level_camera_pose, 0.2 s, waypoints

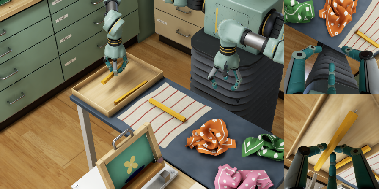R -177 1256 1581, -5 100 -4, 85 2 -52, 19, tips 0 -22 146, 11 10 143, -11 10 143. L 260 1124 1318, 1 100 0, -96 1 -29, 60, tips 0 38 147, 33 -19 147, -32 -19 147. Base. Camera 1324, -3 66 75, 100 5 0
R456814645495600496585502448019t500500500i500500500m500500500 L565781579501600500404501471060t500500500i500500500m500500500 B500500500

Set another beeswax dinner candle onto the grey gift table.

R465812639491599492594506466004t500511495i496494497m504494497 Lt500500501
